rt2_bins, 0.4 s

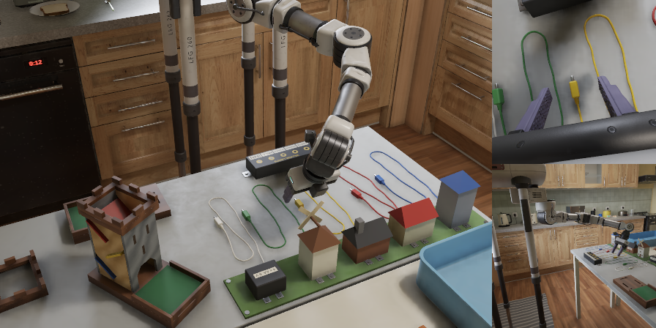R 739 -72 43, -51 -1 -86, -3 100 1, 68. Base. Camera 1677 -572 843, -77 30 -56, 37 93 -2

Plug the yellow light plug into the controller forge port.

0 129 127 111 128 128 128 209 128 128 128
